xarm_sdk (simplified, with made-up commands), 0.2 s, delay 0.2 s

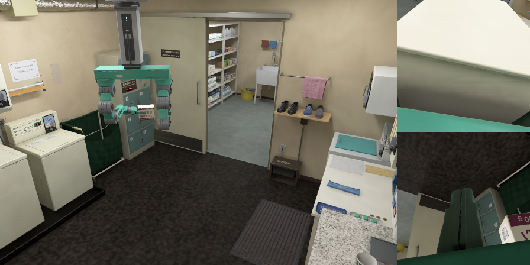R 272 -202 333, 35 13 -93, -34 94 0, 0. L 402 3 393, 18 -97 -18, -98 -18 0, 92. Base. Camera -2338 -450 1359, 91 -3 -40, -4 -100 0
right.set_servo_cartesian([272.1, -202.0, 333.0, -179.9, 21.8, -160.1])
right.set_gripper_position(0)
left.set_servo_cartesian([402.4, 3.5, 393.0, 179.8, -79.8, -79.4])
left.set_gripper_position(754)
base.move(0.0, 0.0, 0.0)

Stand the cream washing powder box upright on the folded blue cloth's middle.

right.set_servo_cartesian([272.3, -202.3, 332.8, -179.8, 21.8, -160.1])
left.set_servo_cartesian([402.6, 3.4, 393.8, 180.0, -79.9, -79.5])
left.set_gripper_position(718)
base.move(-36.3, -56.1, -1.9)
